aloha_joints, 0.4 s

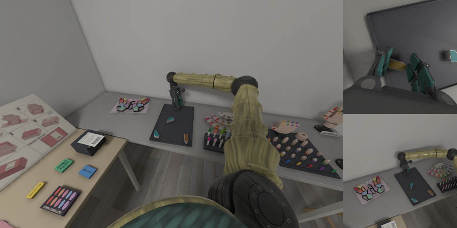R joints 106 66 66 84 -81 -100 6, 707 -599 844, -30 -5 -95, -17 98 0, 47. Torso joints 528. Base. Head -39 39. Camera 118 -55 1388, 61 -49 -63, -62 -78 0
[1.853, 1.146, 1.151, 1.460, -1.407, -1.737, 0.105, 0.42, 0.528, 0.000, 0.000, 0.000, -0.672, 0.674]

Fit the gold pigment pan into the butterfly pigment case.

[1.877, 1.098, 1.165, 1.400, -1.333, -1.766, 0.270, 0.34, 0.528, 0.000, 0.000, 0.000, -0.671, 0.674]
